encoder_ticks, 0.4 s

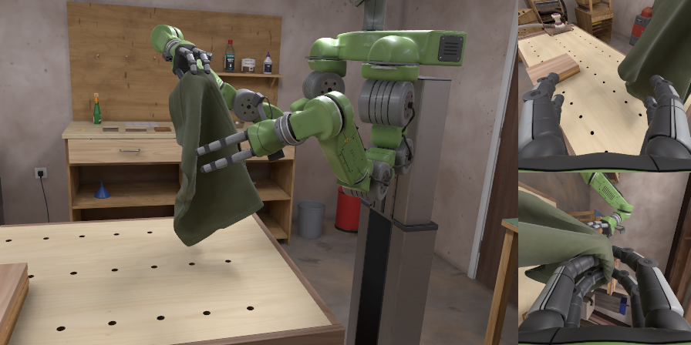R joints 2 38 66 31 153 -156 17, 523 17 1409, -24 91 -34, -9 33 94, 0, tips 19 -3 146, 18 14 148, -18 12 148, -18 -5 146. L joints 41 -30 96 65 112 -127 86, 506 268 1260, 68 -61 -42, -67 -75 0, 126, tips 18 74 147, 18 -74 147, -18 -74 147, -18 74 147. Torso joints 782. Base. Camera 700 1227 1478, -27 -93 -25, -96 27 5
2066,2476,2798,2399,3788,277,2244,0,19,-3,146,18,14,148,-18,12,148,-18,-5,146,2518,1709,3145,2792,3321,607,3027,126,18,74,147,18,-74,147,-18,-74,147,-18,74,147,782,0,0,2048

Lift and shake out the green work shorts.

2066,2477,2798,2398,3790,276,2245,0,18,31,122,18,-38,108,-18,-39,108,-18,39,109,2518,1709,3145,2792,3321,607,3027,126,18,74,147,18,-74,147,-18,-74,147,-18,74,147,782,0,0,2048
